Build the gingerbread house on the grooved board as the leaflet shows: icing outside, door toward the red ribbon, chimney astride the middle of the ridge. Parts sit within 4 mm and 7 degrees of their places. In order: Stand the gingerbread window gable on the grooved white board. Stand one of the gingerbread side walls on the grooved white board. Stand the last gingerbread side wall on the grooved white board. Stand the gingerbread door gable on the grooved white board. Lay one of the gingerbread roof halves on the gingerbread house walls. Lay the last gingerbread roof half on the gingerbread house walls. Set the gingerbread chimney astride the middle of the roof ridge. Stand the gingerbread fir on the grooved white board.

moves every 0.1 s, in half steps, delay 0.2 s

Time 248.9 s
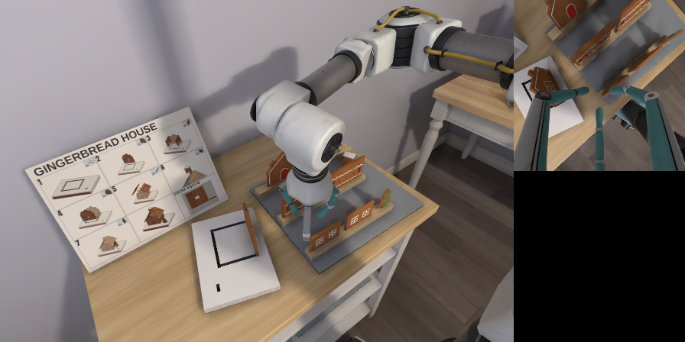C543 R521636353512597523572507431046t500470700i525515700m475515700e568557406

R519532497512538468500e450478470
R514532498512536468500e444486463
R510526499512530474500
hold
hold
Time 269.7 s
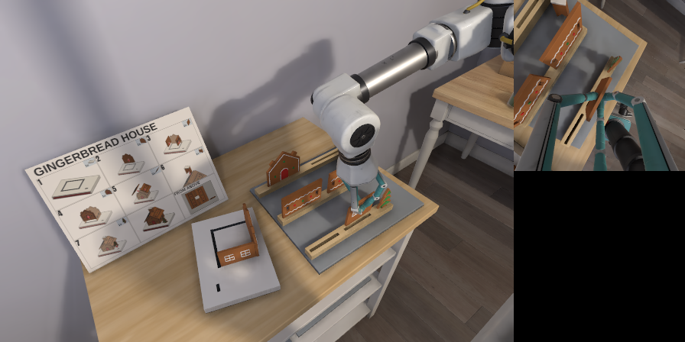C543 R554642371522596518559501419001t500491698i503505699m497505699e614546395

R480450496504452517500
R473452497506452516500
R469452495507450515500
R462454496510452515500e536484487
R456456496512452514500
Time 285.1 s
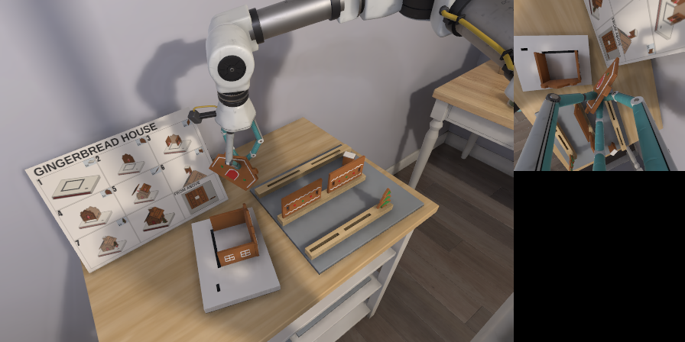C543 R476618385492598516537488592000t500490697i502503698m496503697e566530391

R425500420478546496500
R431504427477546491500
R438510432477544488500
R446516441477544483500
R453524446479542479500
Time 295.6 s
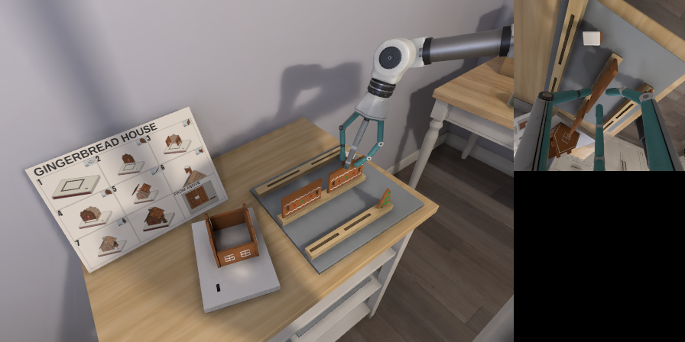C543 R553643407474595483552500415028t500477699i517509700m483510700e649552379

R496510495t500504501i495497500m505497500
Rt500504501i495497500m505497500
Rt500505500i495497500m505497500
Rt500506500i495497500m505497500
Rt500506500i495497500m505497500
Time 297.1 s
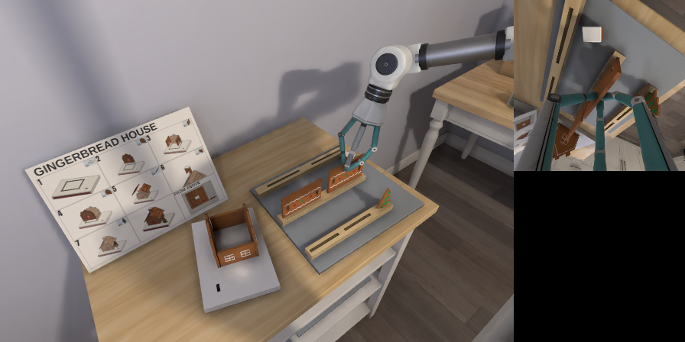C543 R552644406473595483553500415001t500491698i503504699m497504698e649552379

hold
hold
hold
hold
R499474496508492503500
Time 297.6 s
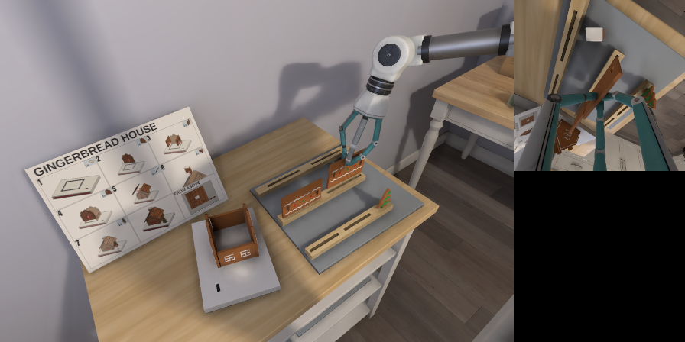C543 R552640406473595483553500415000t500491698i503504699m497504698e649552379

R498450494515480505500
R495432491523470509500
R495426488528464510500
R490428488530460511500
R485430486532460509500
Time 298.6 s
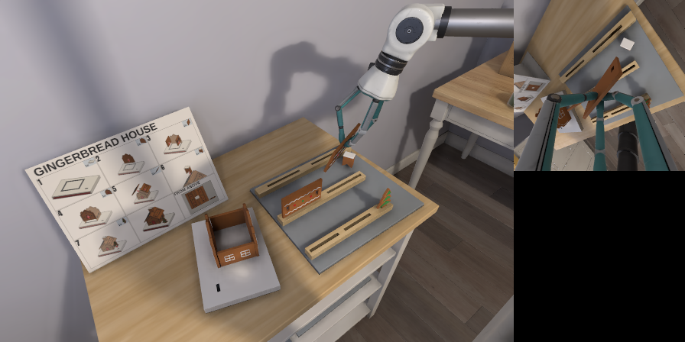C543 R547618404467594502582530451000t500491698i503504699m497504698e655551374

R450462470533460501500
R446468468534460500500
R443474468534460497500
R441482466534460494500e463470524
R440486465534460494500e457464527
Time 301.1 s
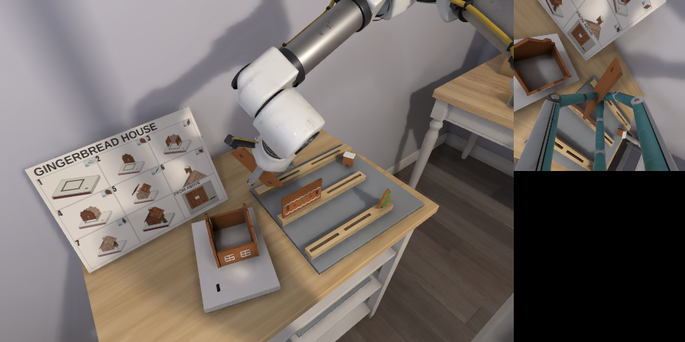C543 R492619380483579559558459571000t500491698i503504699m497504698e564522388

R447524469523474462500
R450526470521474460500
R450528470523476459500
R451528471521476458500
R451530468520478456500
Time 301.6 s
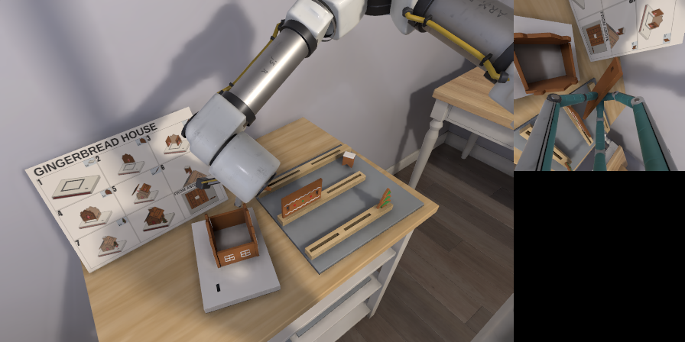C543 R482624375493571570528434570000t500491698i503504699m497504698e541523378

R453530470520478456500
R455532470517480456500
R458536470517480456500
R464538471514482458500
R471538472513484463500
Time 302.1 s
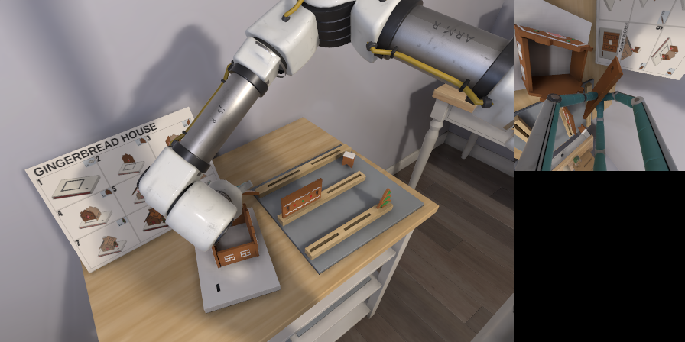C543 R474629371502563577499423563000t500491698i503504699m497504698e522529364

R482526479509488474500
hold
hold
hold
hold
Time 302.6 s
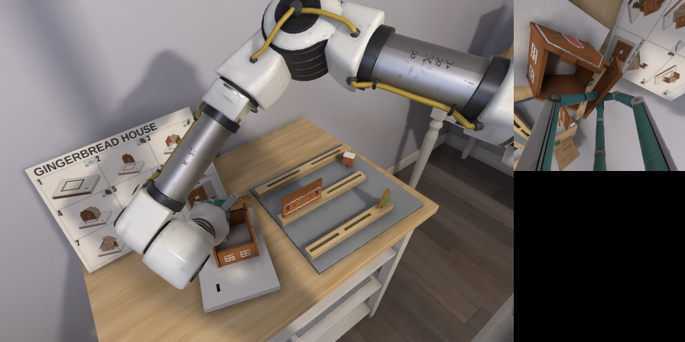C543 R470634367507558581481421558000t500491698i503504699m497504698e514535356

hold
R500500494
R502502493503500500500
R502506490
R502508490506500500500
R501506489
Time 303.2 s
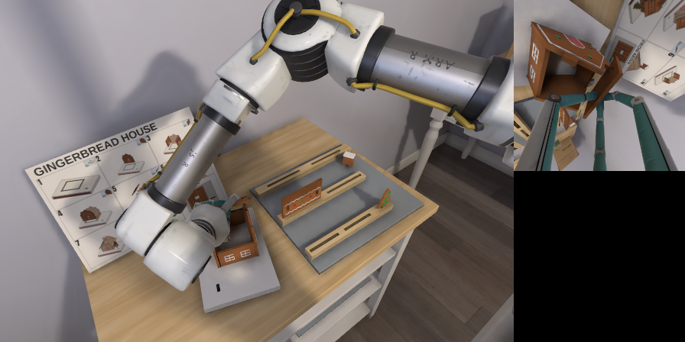C543 R471635367507557582480420557000t500491698i503504699m497504698e514535355

R502506490
hold
R500502494
R499502496
hold
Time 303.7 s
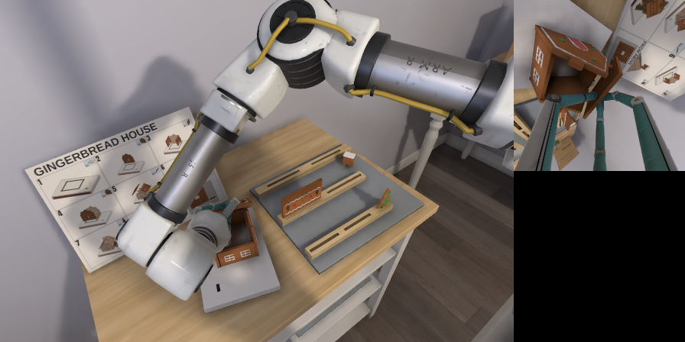C543 R471636366507556583481419556000t500491698i503504699m497504698e513537354

R502500496
R502500496
hold
R502500496
R500498494
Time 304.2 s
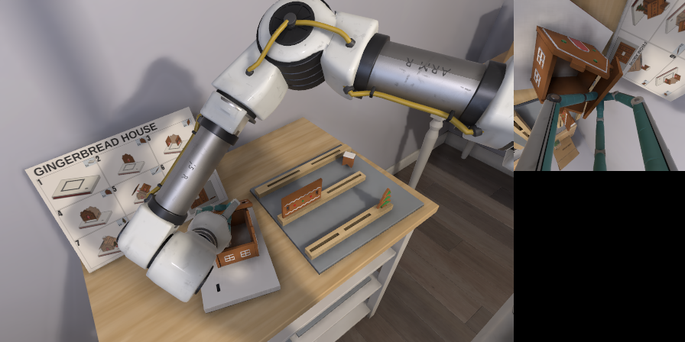C543 R471637366507556583481419556000t500491698i503504699m497504698e513537354

hold
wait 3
R500500494
hold
R502504493
R500504494
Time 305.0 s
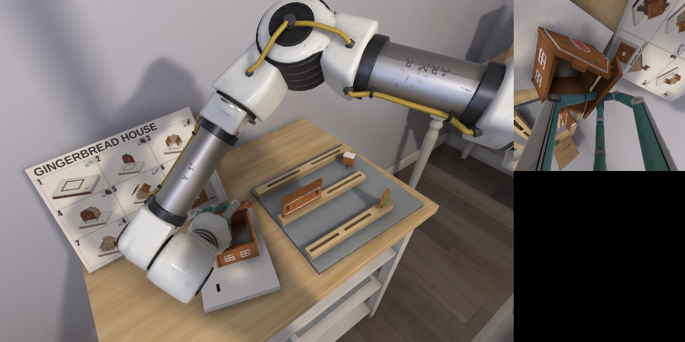C543 R471637365507556583481419556000t500491698i503504699m497504698e512538353

R500504494
R500502494
hold
R502500496
hold
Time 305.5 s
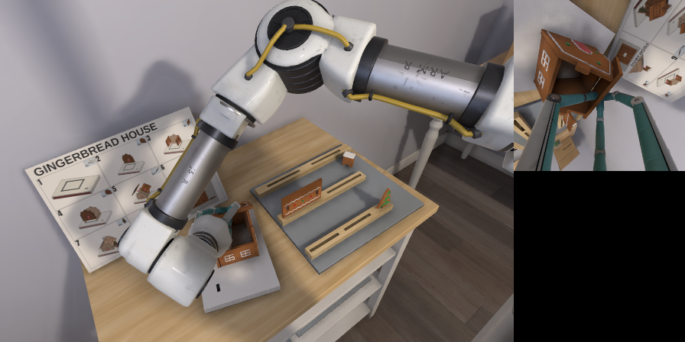C543 R471638365507556583481419556000t500491698i503504699m497504698e512538353

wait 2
R500500497t500526489i467479480m533479480
Rt500509497i488492495m512493495
Rt500499500i501500500m499500500
Rt500499500i501500500m499500500
Rt500498500i501500500m499500500
Rt500498500i501500500m499500500
Rt500494500i506502499m494502499
Rt500492501i512504500m489504500
Rt500495501i513504500m487504500
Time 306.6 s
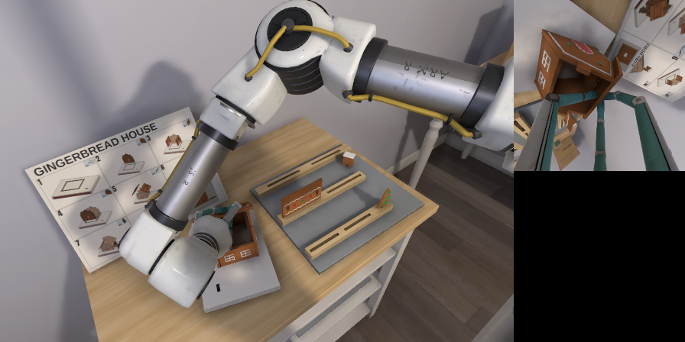C543 R471638365507556583481419556010t500486698i507507699m493507699e512539353

R500498497t500499501i506501500m494501501
R501492492498502507500t500495500i505502500m495502500
R503480485493508519500t500490500i507504500m493504500
R506470479489514530500
R511466480487518540500
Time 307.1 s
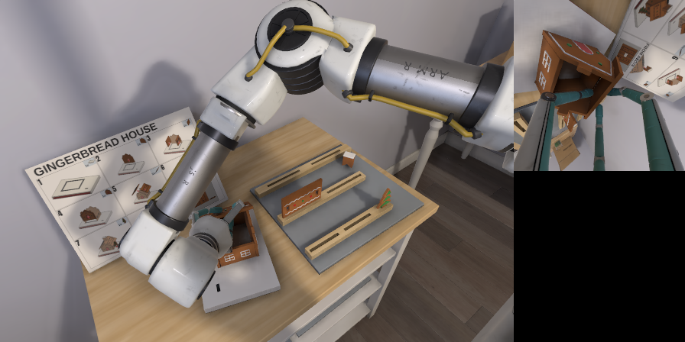C543 R471638364506557582484420557036t500475699i521512699m479512699e513538354

R515468484484520543500
R519472489483522544500
R522474494483522544500
R527476500483524544500
R532478504481524543500
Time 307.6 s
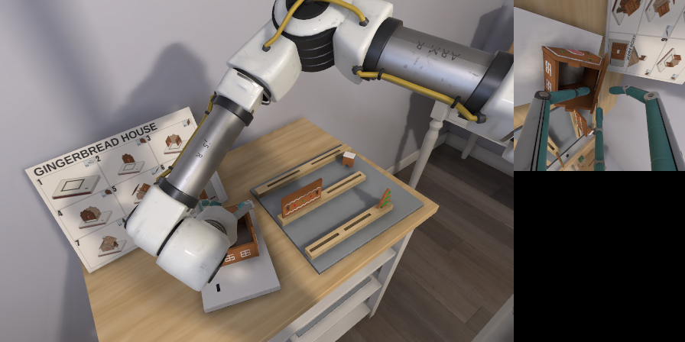C543 R474633361499566575514426566045t500471699i525514699m475514699e520532362

R536480508480526541500
R539482511479526540500
R542482514479526540500
R544484517476526539500
R550486521476528539500
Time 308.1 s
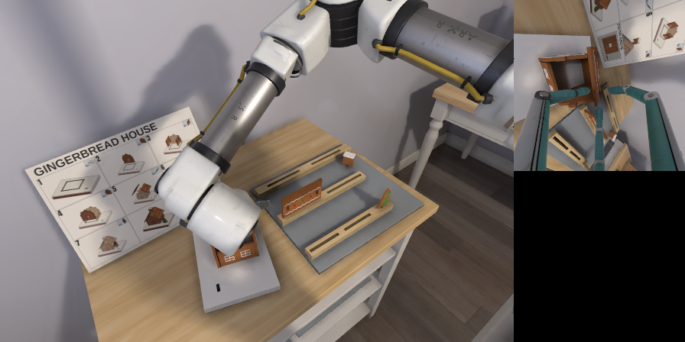C543 R480630362491574566545444570045t500471699i525514699m475514699e533529374

R552488524475528538500
R555490527476528537500
R556490528475528535500
R559492531474528534500
R560494533472530532500
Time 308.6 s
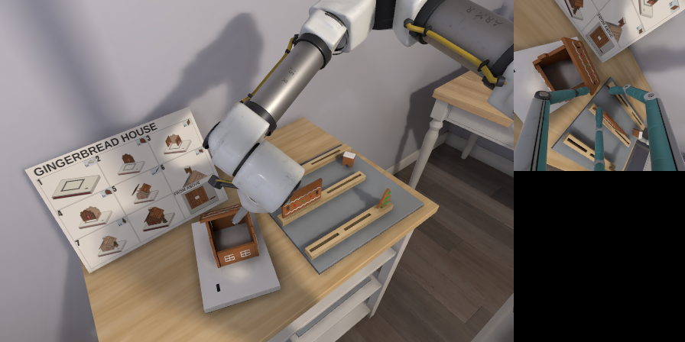C543 R490628367481581556569470566045t500471699i525514699m475514699e554530387

R561496534472530532500e650518542
R563498536471530531500e658522532
R561498537469528532500e671526523
R564498537468530530500
R564498537467530529500
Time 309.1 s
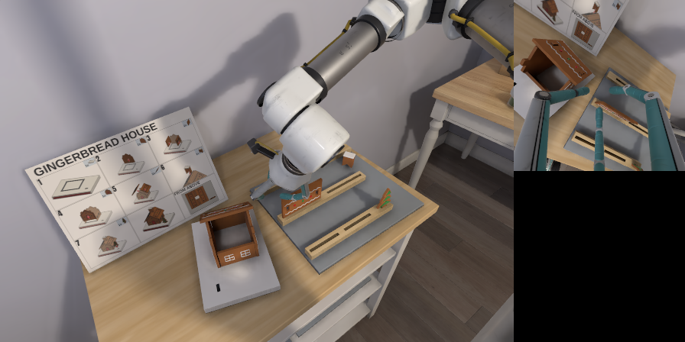C543 R501628374473586544585500553045t500471699i525514699m475514699e583533395

R565500539467530526500
R563502538467530526500
R561502540466530525500
R561504540464530526500
R559504541463530524500
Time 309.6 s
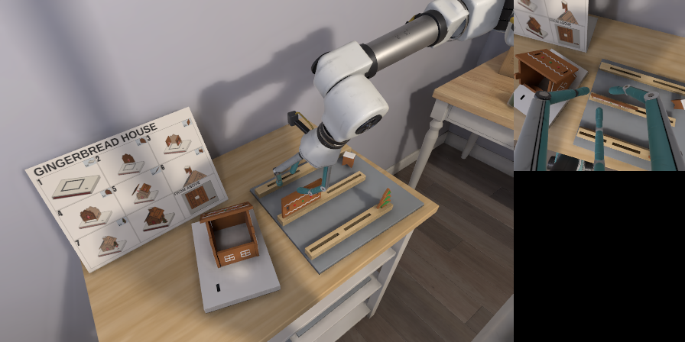C543 R513629381464589530591526532045t500471699i525514699m475514699e617541394

R560506538463528521500
R557506538462528520500
R554508538462528520500
R553510536460530518500
R551512535459530517500
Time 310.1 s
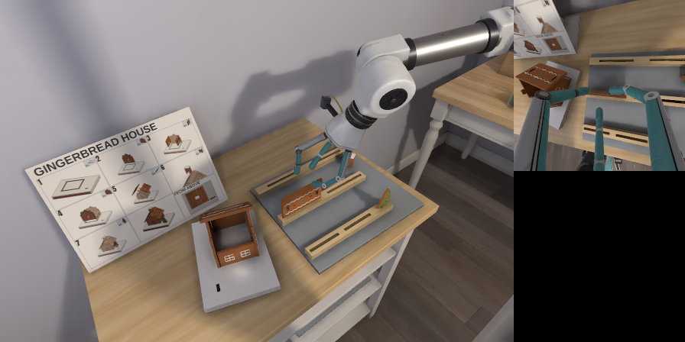C543 R524631388456588515590544505045t500471699i525514699m475514699e643549383

R550512533459528517500
R546514532458528515500
R543514531458528515500
R541514528458526513500
R536516527457526511500
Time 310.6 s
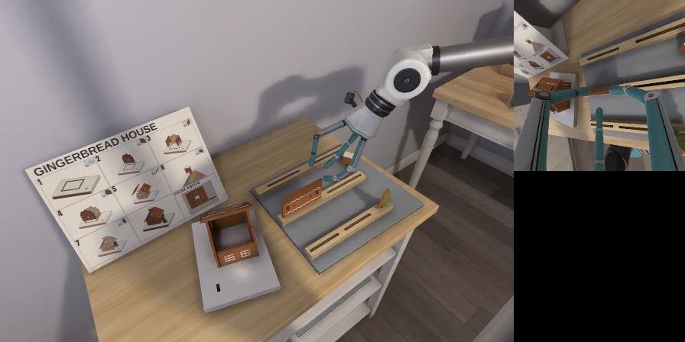C543 R533633394447585499582550474045t500471699i525514699m475514699e656553374

R532516522455526510500
R528518520455526510500
R526520517454524508500
R520520514454524508500
R515520511453522507500
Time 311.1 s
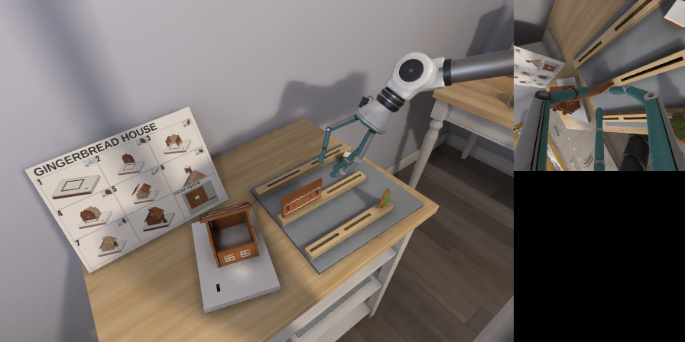C543 R540637398440578482571542443045t500471699i525514699m475514699e659554371

R511522509454522505500
R507522508453522504500
R503524503453522504500
R496524498452520502500
R489526494453518501500
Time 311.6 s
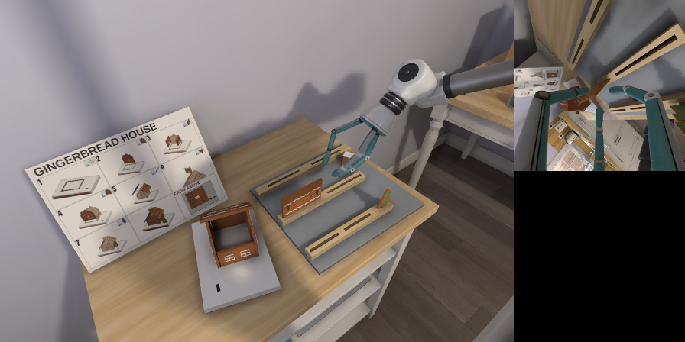C543 R541641400434569469561524424045t500471699i525514699m475514699e656556373

R481528490456516498500
R480524489465512499500
hold
R493506492
hold
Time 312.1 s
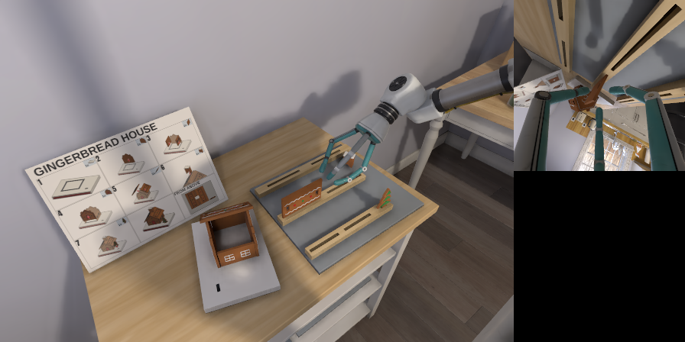C543 R538646398431558457553500415045t500471699i525514699m475514699e649558378

hold
hold
R492502494t500504500i496498500m504498500
R485506489500502500500
R477514483t500504500i496498500m504498500
R472518480t500504500i496498500m504498500
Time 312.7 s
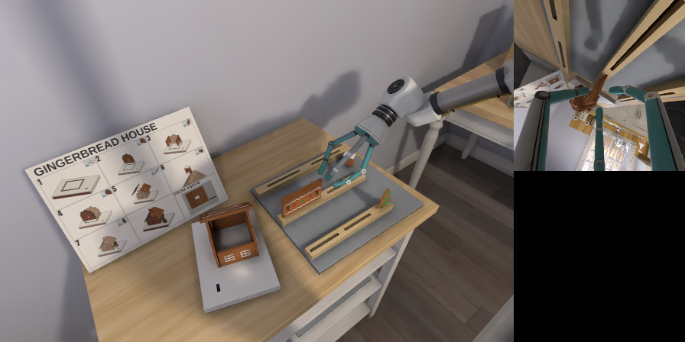C543 R538646397430558457552500415040t500473699i523513699m477513699e648558379

R473518481t500504500i496498500m504498500
R478514484t500504500i496498500m504498500
Rt500504500i496498500m503498500
Rt500504500i496498500m503498500
Rt500504500i496498500m503498500
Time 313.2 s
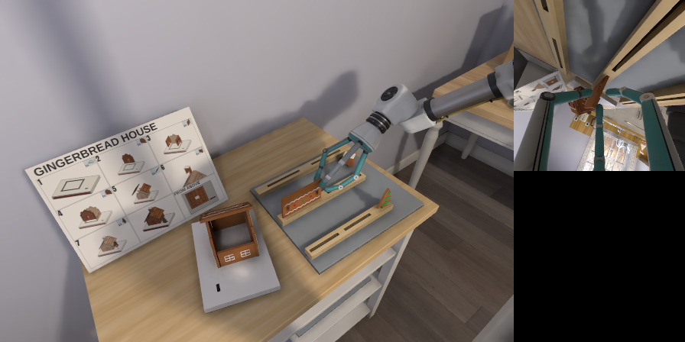C543 R533650395430558458552500414027t500480699i517510699m483510699e646559381

Rt500504500i496497500m503498500
Rt500504500i496497500m503498500
Rt500504500i496498500m503498500
Rt500504500i496498500m503498500
Rt500504500i496498500m503498500
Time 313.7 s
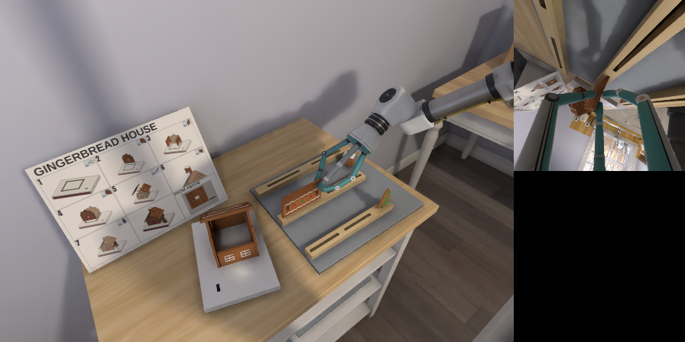C543 R532650394430558458552500414014t500487699i511506699m488507699e646559381

Rt500499500i500499500m504498500
hold
R500494497m504497500
R500488497t500514495i483490492m515491493
R500482497t500528488i466480482m531482482
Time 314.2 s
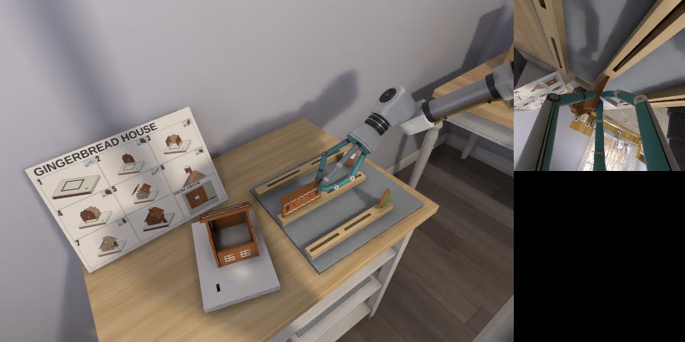C543 R532650394430558458552500414009t500487699i509506700m492505700e646559381

R499474496t500538481i458475472m540475472
R500466497i461475474
R500458497t500535483i460475473m539476473
R502458499
R500464497
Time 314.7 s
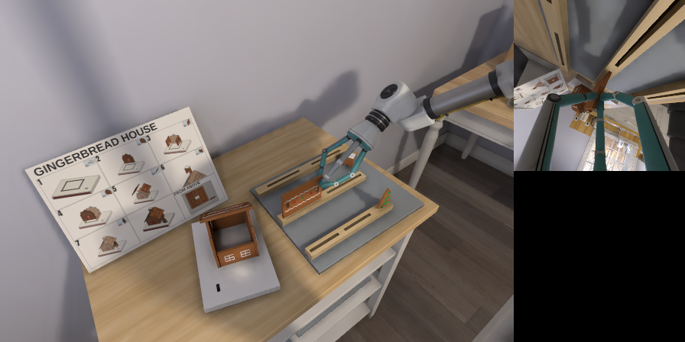C543 R532645394430558458552500414001t500491697i503504697m496504698e647558380

R500474497t500534484
hold
hold
hold
hold
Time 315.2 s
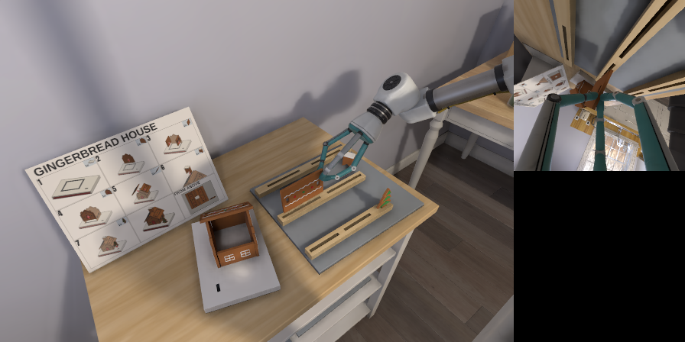C543 R533641394430558458552500414001t500491697i503505697m496504698e649557379

R499476496497500500500
R498452494493502501500
R490420488485506497500
R480400480475510495500
R461396465467510492500
R443406446461512492500
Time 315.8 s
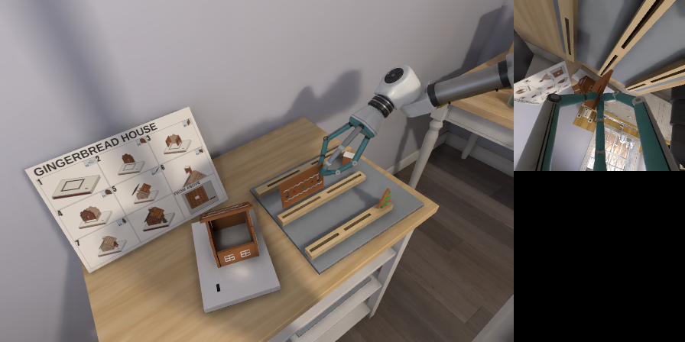C543 R531631393430556456549494413001t500491697i503505697m496504698e651556377

R426428430460512490500e475492519
R411452416458512489500e464492529
R404478408458512489500
R400500406461512489500
R402520408461510489500
